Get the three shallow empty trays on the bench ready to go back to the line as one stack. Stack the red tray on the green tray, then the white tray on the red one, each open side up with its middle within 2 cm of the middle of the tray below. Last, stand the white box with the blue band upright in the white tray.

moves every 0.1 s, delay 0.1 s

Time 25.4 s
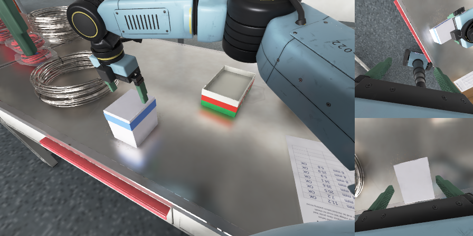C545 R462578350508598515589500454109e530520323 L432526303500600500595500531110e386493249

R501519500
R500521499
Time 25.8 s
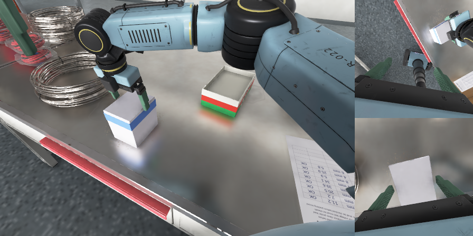C545 R462586349508598515589500454109e530525324 L432526303500600500595500531110e386493249

R500518500
R500515500
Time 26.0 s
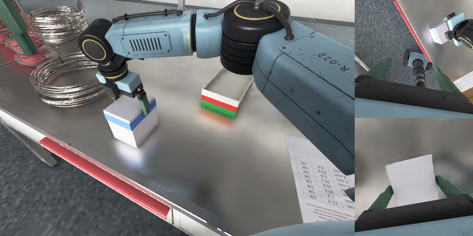C545 R462591349508598515589500454109e530527324 L432526303500600500595500531110e386493249

R500512500
R500508500
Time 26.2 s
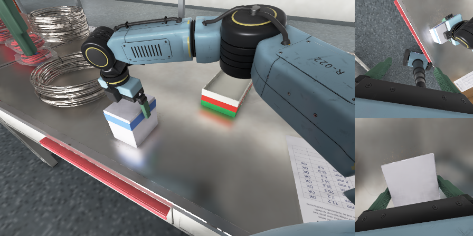C545 R462594349508598515589500454109e530529324 L432526303500600500595500531110e386493249

R500505500
hold
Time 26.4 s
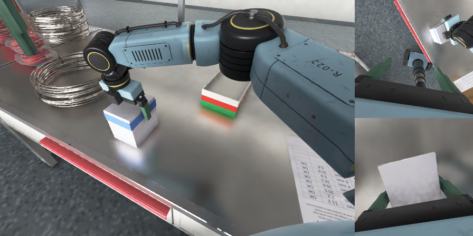C545 R462595349508598515589500454109e530529324 L432526303500600500595500531110e386493249

R500501500
hold
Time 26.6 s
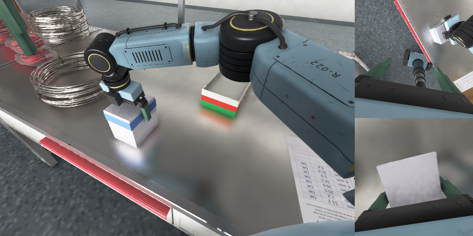C545 R462596349508598515589500454109e530530324 L432526303500600500595500531110e386493249

hold
hold
R500500501500500500497
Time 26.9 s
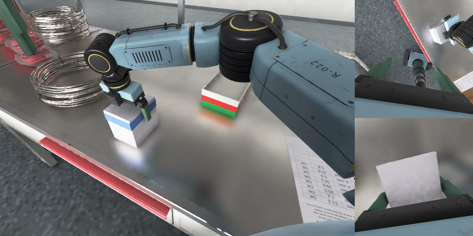C545 R462596349508598515589500454109e530530324 L432526303500600500595500531110e386493249

hold
R500500500500500500497
